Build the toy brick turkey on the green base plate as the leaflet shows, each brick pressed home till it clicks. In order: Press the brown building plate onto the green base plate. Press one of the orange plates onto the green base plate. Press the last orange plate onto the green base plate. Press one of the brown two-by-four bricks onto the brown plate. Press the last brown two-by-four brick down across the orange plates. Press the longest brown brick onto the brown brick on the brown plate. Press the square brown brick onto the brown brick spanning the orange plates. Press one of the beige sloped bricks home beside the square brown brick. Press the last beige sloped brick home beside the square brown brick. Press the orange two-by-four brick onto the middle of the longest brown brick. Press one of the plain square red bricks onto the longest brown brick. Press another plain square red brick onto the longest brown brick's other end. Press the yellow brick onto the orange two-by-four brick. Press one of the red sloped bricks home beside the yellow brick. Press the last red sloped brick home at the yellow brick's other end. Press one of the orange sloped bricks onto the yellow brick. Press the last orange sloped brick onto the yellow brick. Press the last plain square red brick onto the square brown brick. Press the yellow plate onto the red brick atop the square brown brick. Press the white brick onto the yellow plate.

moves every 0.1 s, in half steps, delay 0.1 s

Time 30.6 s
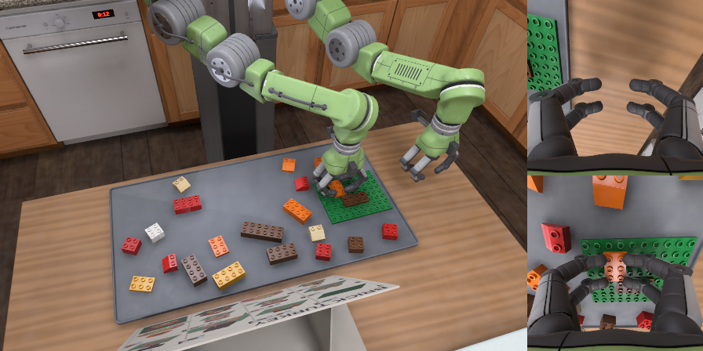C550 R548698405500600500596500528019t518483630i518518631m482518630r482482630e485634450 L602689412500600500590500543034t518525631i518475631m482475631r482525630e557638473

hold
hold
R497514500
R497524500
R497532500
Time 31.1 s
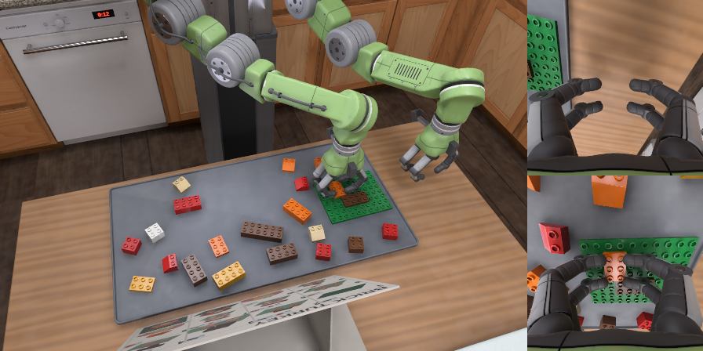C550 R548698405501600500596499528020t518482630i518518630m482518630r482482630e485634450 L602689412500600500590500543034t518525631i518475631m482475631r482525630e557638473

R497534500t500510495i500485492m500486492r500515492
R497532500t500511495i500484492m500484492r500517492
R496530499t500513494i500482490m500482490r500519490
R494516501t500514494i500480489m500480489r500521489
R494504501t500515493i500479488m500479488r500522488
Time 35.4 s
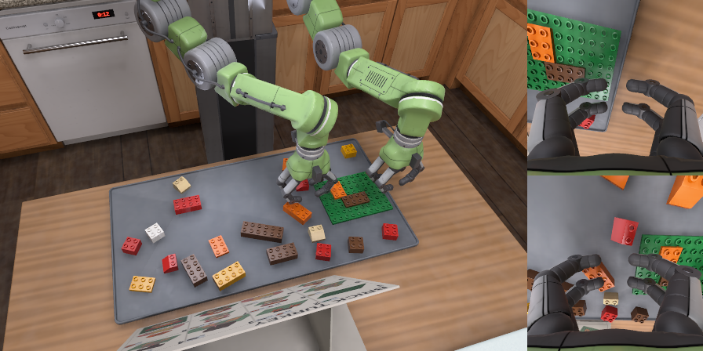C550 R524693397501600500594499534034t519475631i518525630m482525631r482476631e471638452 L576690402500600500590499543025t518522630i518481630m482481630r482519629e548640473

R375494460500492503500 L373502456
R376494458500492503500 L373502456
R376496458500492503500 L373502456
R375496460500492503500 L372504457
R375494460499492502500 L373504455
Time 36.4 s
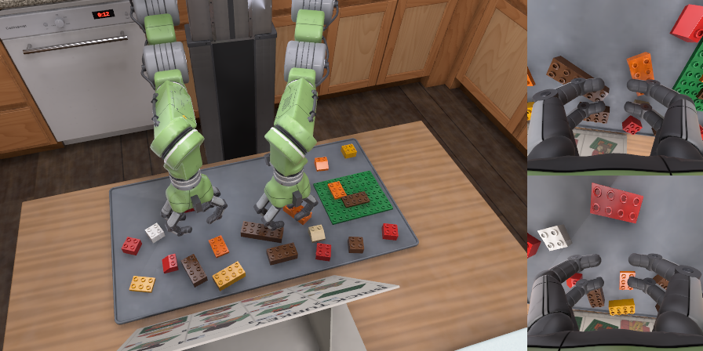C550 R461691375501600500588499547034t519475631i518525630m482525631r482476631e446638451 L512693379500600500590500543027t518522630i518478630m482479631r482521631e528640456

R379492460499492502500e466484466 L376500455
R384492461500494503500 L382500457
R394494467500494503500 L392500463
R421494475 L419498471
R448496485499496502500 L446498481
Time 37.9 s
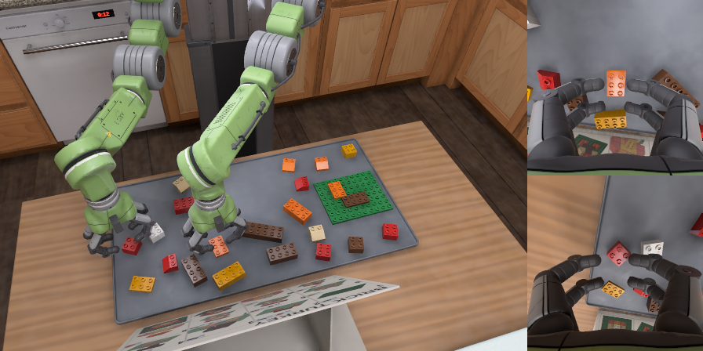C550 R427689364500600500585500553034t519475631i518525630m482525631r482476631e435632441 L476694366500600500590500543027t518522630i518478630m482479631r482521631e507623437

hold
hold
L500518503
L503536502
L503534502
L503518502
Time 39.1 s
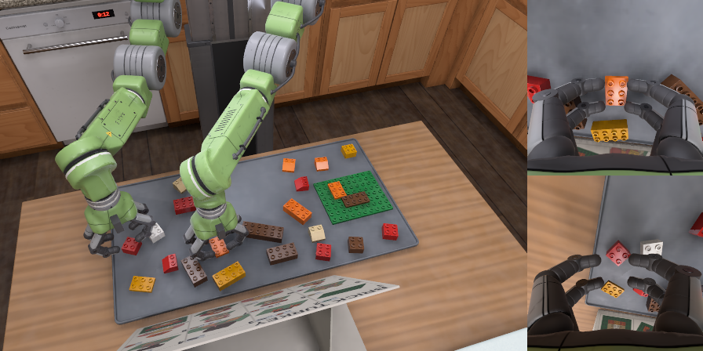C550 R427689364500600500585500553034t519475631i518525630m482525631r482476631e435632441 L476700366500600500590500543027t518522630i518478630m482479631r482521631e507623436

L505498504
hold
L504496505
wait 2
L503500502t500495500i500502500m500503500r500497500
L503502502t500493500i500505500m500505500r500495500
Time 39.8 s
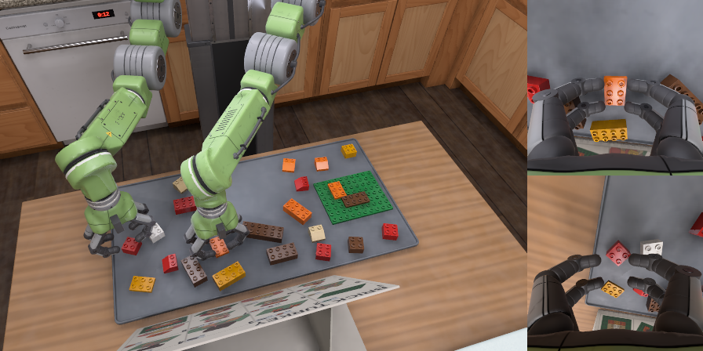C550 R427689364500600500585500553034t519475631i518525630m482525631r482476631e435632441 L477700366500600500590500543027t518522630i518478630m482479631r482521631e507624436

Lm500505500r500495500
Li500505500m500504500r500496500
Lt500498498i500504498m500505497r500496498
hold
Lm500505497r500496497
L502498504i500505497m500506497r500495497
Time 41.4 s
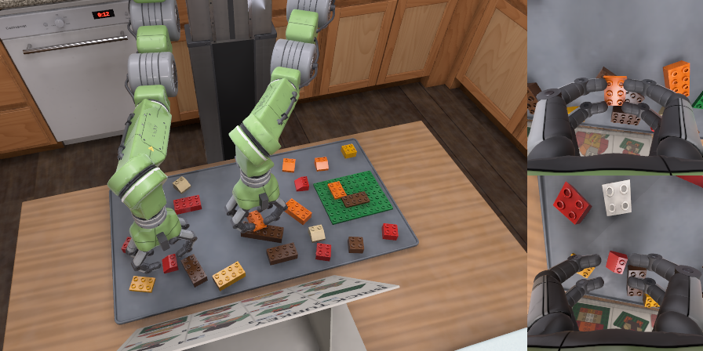C550 R452692355500600500585500553034t519475631i518525630m482525631r482476631e443632433 L501690379499600499592501539019t518517630i518482630m482482630r482518630e520637452

R564506479e520508480 L627502567502508497500t500491495i500514493m500515492r500486492e554522564
R545502484 L627502567502508497500
R523500493 L627502567502506497500
L627500567501506498500t500492495i500513493m500514493
L627500567503506500500r500486493
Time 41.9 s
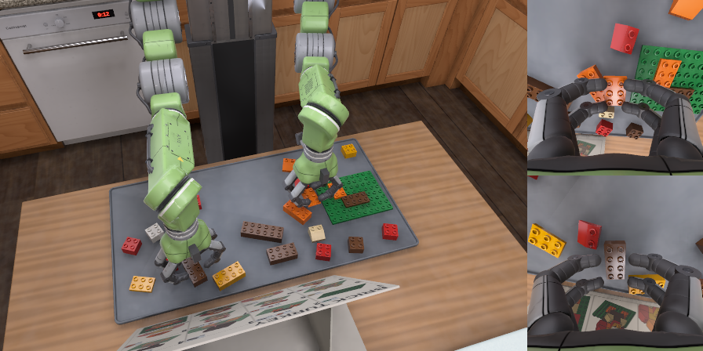C550 R465694350499600501585500553034t519475631i518525630m482525631r482476631e450632426 L534691395499600499594501534019t518517630i518482630m482482630r482518630e534643470

L624502565504508498500
L615506558502506497500
L596512549501506498500
L564518534501504498500
L534520518
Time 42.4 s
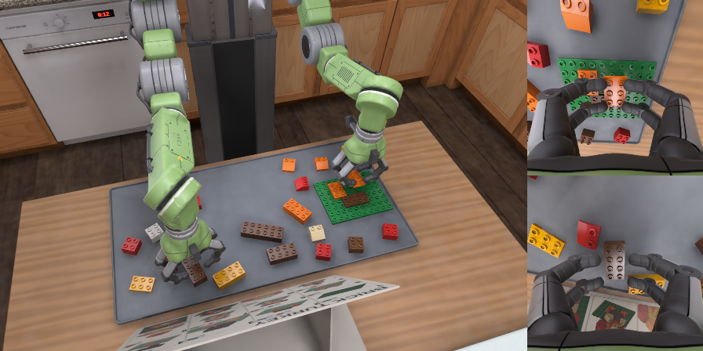C550 R465694351500600500585500553034t519475631i518525630m482525631r482476631e450632426 L561692409499600499596501528019t518517630i518482630m482482630r482518630e541644482

L511514509
L502506504
hold
hold
hold
hold
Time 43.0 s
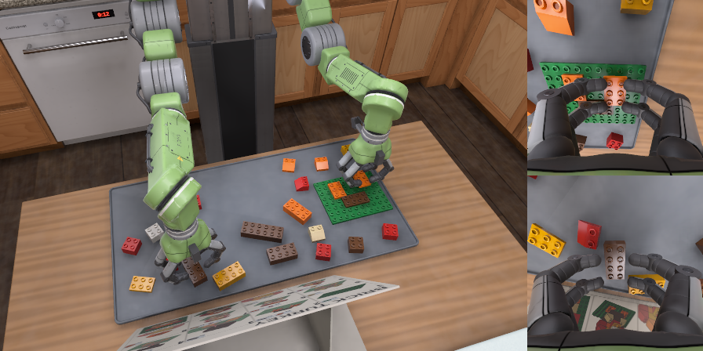C550 R465694351500600500585500553034t519475631i518525630m482525631r482476631e450632426 L564695411500600500596500528019t518517630i518482630m482482630r482518630e541645483

L497500500
hold
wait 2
L500502500
L500508497500502500500
L501512496
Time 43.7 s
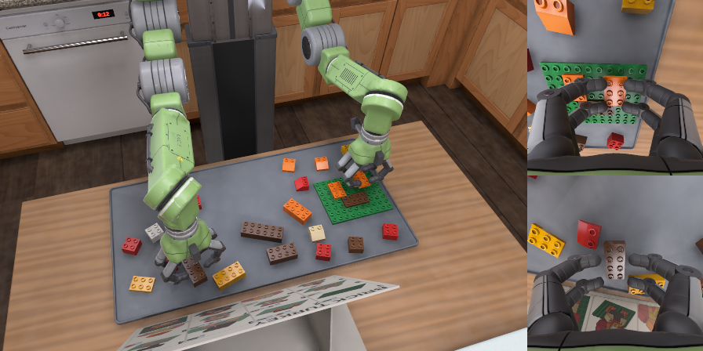C550 R465694351500600500585500553034t519475631i518525630m482525631r482476631e450632426 L564695410500600500596500528019t518517630i518482630m482482630r482518630e541645483

L500512497
L500510500
L499508502
L500504503
hold
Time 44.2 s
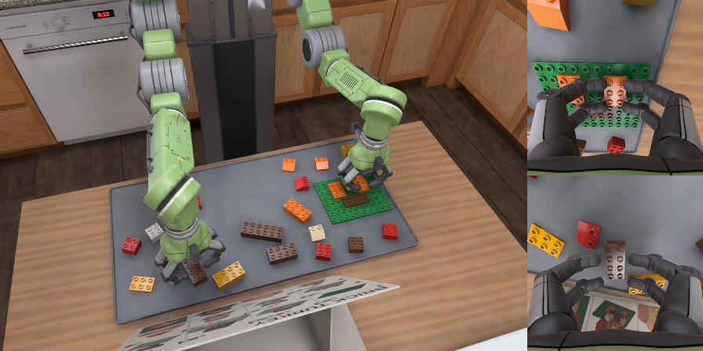C550 R465694350500600500585500553034t519475631i518525630m482525631r482476631e450632426 L564698409500600500596500527019t518518630i518482630m482482630r482518630e542646483

hold
R499506502 L500514503
R499514502 L499524502
R499516502 L500530503
R501514498 L500532503t500491496i500515493m500515492r500485492
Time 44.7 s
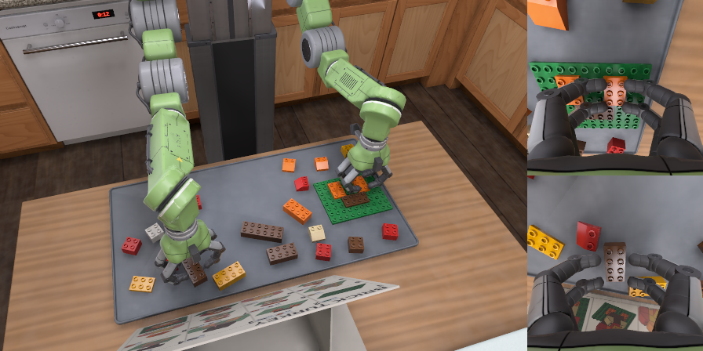C550 R464696351500600500585500553034t519475631i518525630m482525631r482476631e450632426 L564699409500600499596500527020t518518629i518482629m482482630r482518630e542646482

R501512498 L500532503t500490495i500516492m500517491r500483491
R504508498 L500528503t500488495i500518491m500519490r500481490
R504504498 L500516503t500487494i500520490m500521489r500479489
L500502503t500486494i500521489m500522488r500478488
L500500503
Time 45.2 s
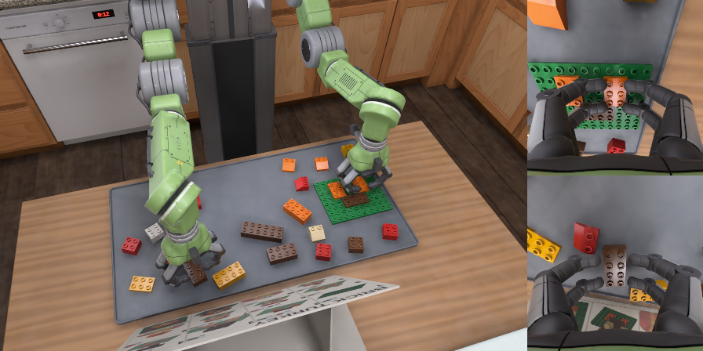C550 R464698351500600500585500553034t519475631i518525630m482525631r482476631e450633426 L564699409500600499596500527020t518518629i518482629m482482629r482518629e542647482

hold
Lt500487493i500519489m500521488r500480488
Lt500488493m500520489r500481489
Lt500489494i500518490m500519490r500482490
Li500517491m500518490
R499502502t500506500i500495500m500495500r500505500 Lt500494497i500509496m500510496r500491496
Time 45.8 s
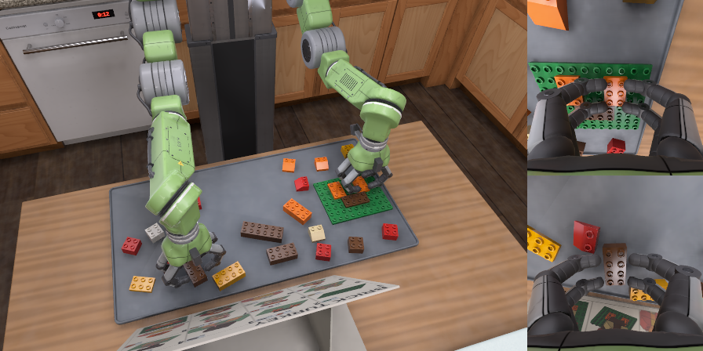C550 R465698350500600500585500553034t519475631i518525630m482525631r482476631e450633426 L564699409500600500596500527020t518518630i518482629m482482630r482518630e542647482

L500500503t500500499i500501500m500501500r500499500
R499502502i500495500m500495500r500505500 Lt500501500i500499500m500499500r500501500
Rt500500499i500498499m500498499r500503499 Lt500502500i500498500m500498500r500502500
Rt500505496i500490495m500491495r500509495 Lt500503500i500497500m500497500r500503500
Rt500510494i500484491m500484491r500515491 Lt500504500i500496500m500497500r500504500
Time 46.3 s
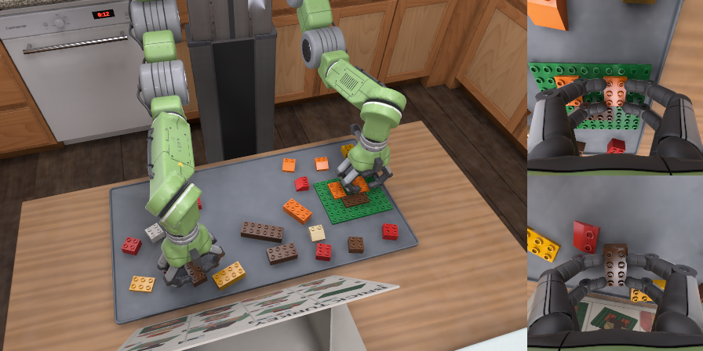C550 R464698350500600500585500553026t519480631i518521631m482521631r482480631e450633426 L564699409500600500596500527022t518519629i518481630m482481630r482519630e542647483

Ri500483491m500483491r500517491 Lt500506500i500494500m500493500r500506500
Ri500484492m500484492r500516492 Lt500505501i500495501
Rt500509495i500485492m500485492r500515492 Lm500496501
Rt500508496i500486493m500486493r500514493
Ri500487494m500487494r500513494
R500494503t500507496m500488494r500512494 L499492502t500499500m500501500
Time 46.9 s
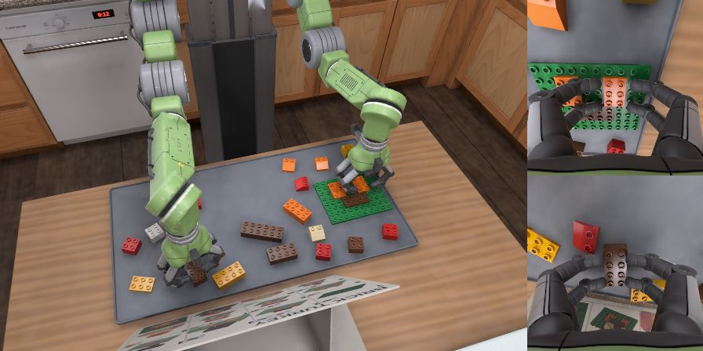C550 R465698350500600500585500553026t519480630i518521630m482521630r482480630e450633426 L564699409500600500596500527035t518526630i518475631m482474631r482525630e542647483

R500488503i500488494 L499482502r500500501
R502474504 L505474504500508500500
R504460505t500507497m500489495 L514474508500522500500
R525454514500490500500 L529478515500546500500
R557462531500478500500 L545482524500572500500
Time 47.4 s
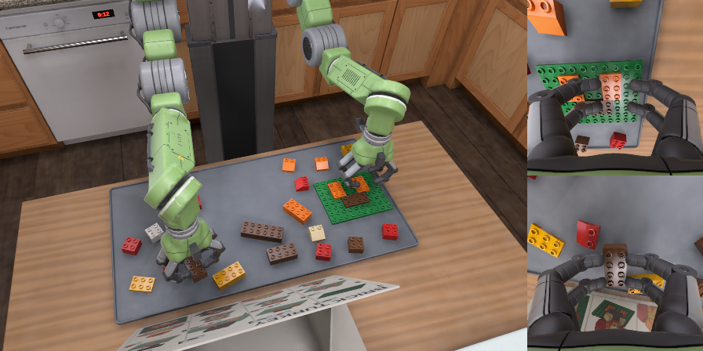C550 R465692351500600500584500553026t519480630i518521630m482521630r482480630e450632427 L566695410500600500599500517034t518525630i518475631m482475631r482525631e542645483

R588478547500466500500 L557486528500590500500
R609488556500458500500t500506497i500489495r500511495 L561488529500596500500
R616496559502454501500 L561490529500596500500
R618500560503452500500 L561488529501596498500
R617500562501454498500 L557488528500594497500
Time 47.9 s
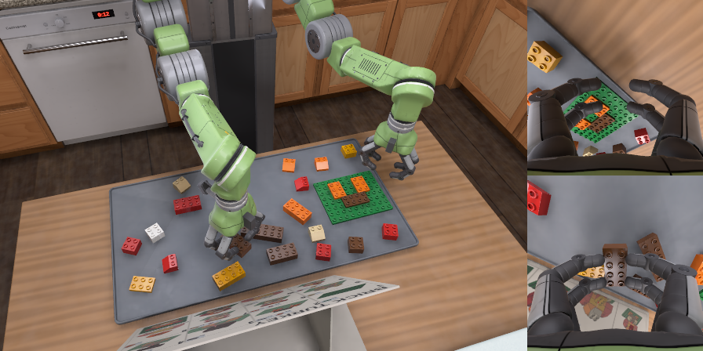C550 R490688363499600500562501579026t519480630i518521630m482521630r482480630e459632433 L581691417499600500581501442034t518525630i518475631m482475631r482525631e545640484

R615500560501454498500 L552488527500588497500
R615498560501454498500 L543490523500574500500
R615498560501454498500 L532492517500554500500
R618498560500454497500 L518496509501532498500
R618498560498452499500 L506498505500514497500
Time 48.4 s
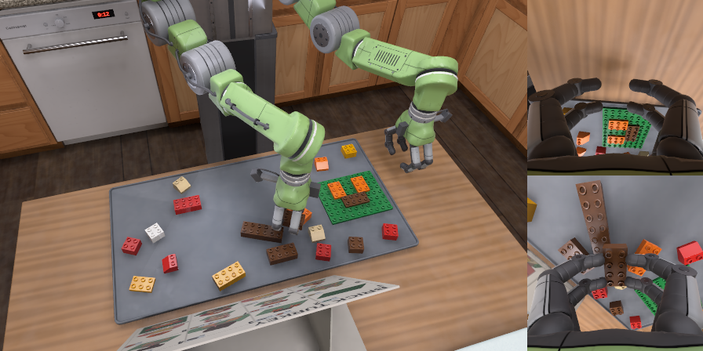C550 R520689378499600500525500597025t519480630i518521630m482521630r482480630e472631438 L592689422499600500530500405034t518525630i518475631m482475631r482525631e548635485

R615498560498452499500
R615498560501454498500 L496496502500500500500
R609500555501458498500
R599502551500460497500
R575506540500468497500
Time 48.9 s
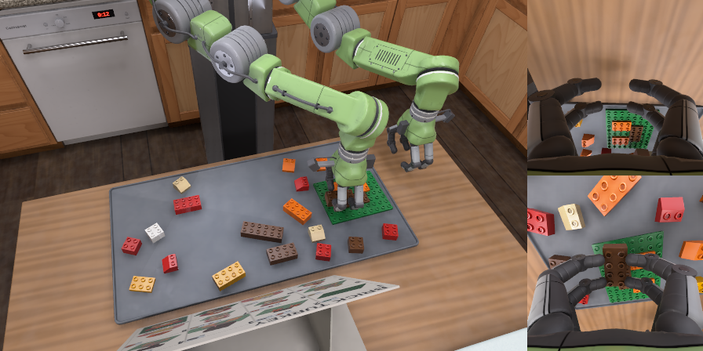C550 R550689393498600500485499599025t519480630i518521630m482521630r482480630e489624441 L593689422500600500527500404034t518525630i518475631m482475631r482525631e548635485

R546510525500480497500
R520508513500492497500
R504504505500498497500
R497500500
hold
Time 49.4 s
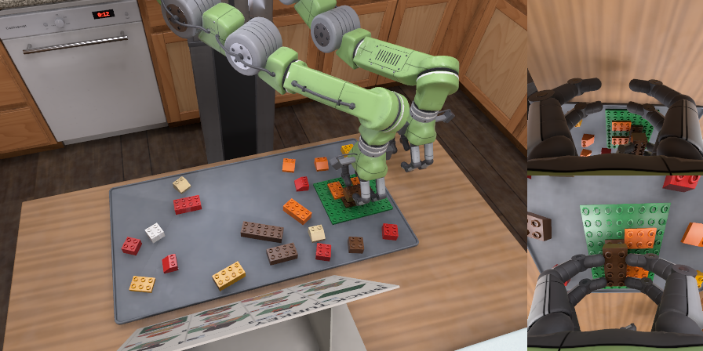C550 R559691397500600500472500596025t519480630i518521630m482521630r482480630e497620442 L592689422500600500527500404034t518525630i518475631m482475631r482525631e548635485

hold
hold
hold
R496498502
hold
R494498501
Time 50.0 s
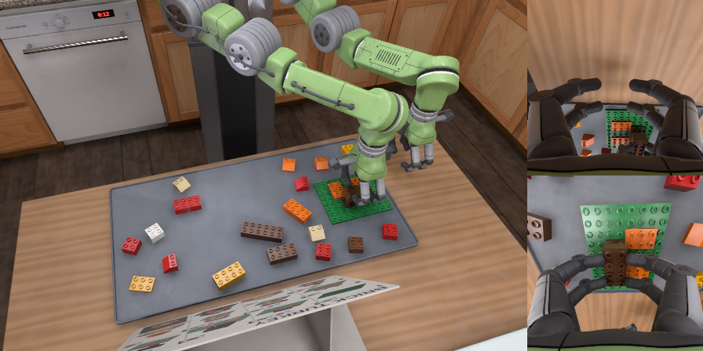C550 R559691397500600500472500596026t519480630i518521630m482521630r482480630e496621442 L593689422500600500527500404034t518525630i518475631m482475631r482525631e548635485

hold
hold
R498508503
R498516503
R498518503
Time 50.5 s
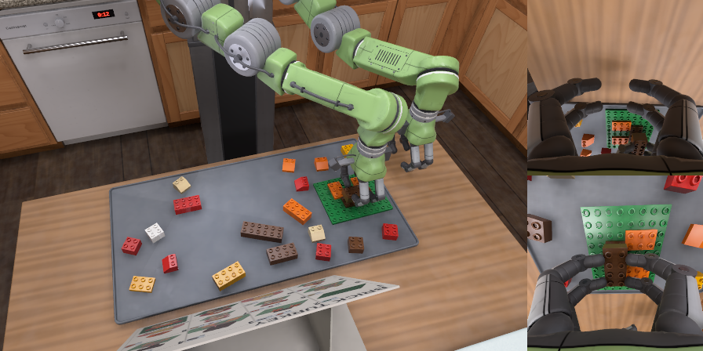C550 R559692397500600500472500596026t519480630i518521630m482521630r482480630e496621442 L593689422500600500527500404034t518525630i518475631m482475631r482525631e548635485

R499510502
R498506503
R498504503500498500500
hold
hold
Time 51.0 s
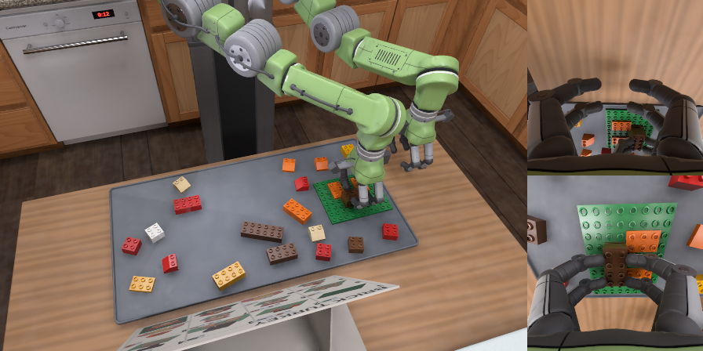C550 R559694397500600500472500596026t519480630i518521630m482521630r482480630e497621442 L592689422500600500527500404034t518525630i518475631m482475631r482525631e548635485

R496516502
R496528502
R496538502
R496540502t500507497i500487495m500487495r500512494
R495540504t500508497i500484494m500484494r500514494
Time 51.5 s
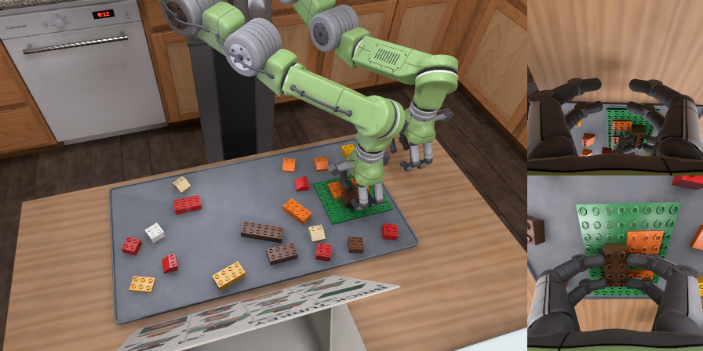C550 R559696397501600500472500596026t519480629i518522629m482522629r482480629e497621441 L592689423500600500527500404034t518525630i518475631m482475631r482525631e548635485

R495536504t500510496i500481493m500482493r500516493
R495518504t500511495i500480492m500480491r500518491
R495502504t500512495i500479491m500479491r500519491e496500505 Le500502500
R495500504
R496500505
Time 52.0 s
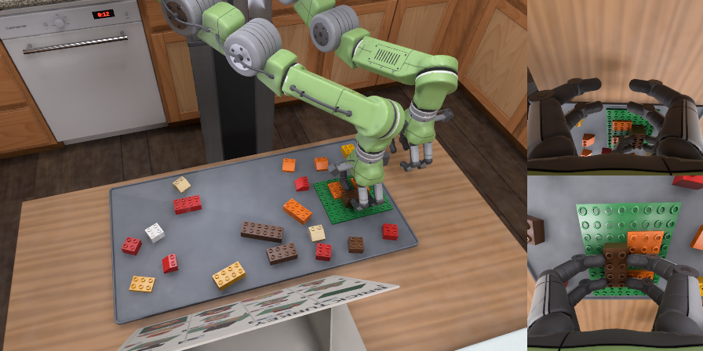C550 R559696397500600500472500596026t519480629i518522629m482522629r482480629e497621441 L592689422500600500527500404034t518525630i518475631m482475631r482525631e548635485

R496500505t500511495i500480491m500481491r500518491 L496498505
Ri500481491m500482491r500517491
Rt500508496i500486494m500487494r500513494
Rt500503498i500495498m500495498r500505498
R496504502t500499500i500501500m500501500r500500499
Ri500502500r500499500
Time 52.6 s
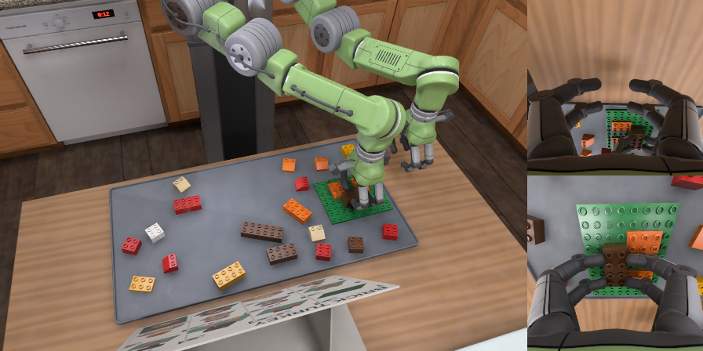C550 R559695397500600500472500596026t519480630i518522630m482521630r482480630e497620442 L593689422500600500527500404034t518525630i518475631m482475631r482525631e548635485

Rt500498500i500503500m500503500r500498500
Rt500497500i500503500m500503500r500497500
Rt500493501i500506501m500507501r500493501
Rt500491501i500506501m500507501r500490501
R498498503r500493501
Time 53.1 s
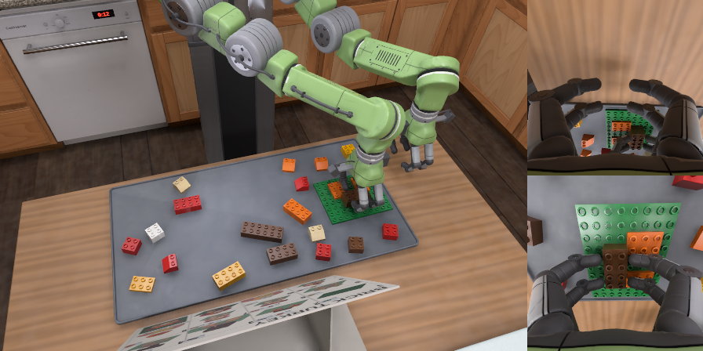C550 R559696397500600500472500596036t519474630i518526630m482526630r482475630e497621442 L593689422500600500527500404034t518525630i518475631m482475631r482525631e548635485

Rt499497500i500503500
hold
R496496502i500497500m500497500r500503500 Lt500498500i500503500m500503500r500497500
R496486502t500503500i500495500m500495500r500505500 Li500503499m500503499r500496499
R494474501t500504500 L494498498t500494498i500510496m500510496r500490496
